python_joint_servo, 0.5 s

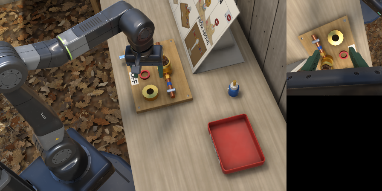R joints 11 10 83 0 86 -49, 421 -140 129, 1 0 -100, -61 79 -1, 72. Torso joints 260. Base. Camera 3 -698 1090, 30 45 -84, 68 -72 -14
arm.servo_j([0.199, 0.170, 1.455, -0.002, 1.509, -0.858])
arm.gripper.move(0.072)
torso.move(0.260)
base.move(0.000, 0.000, 0.000)

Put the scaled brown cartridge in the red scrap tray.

arm.servo_j([0.129, 0.303, 1.249, -0.002, 1.593, 0.109])
arm.gripper.move(0.042)
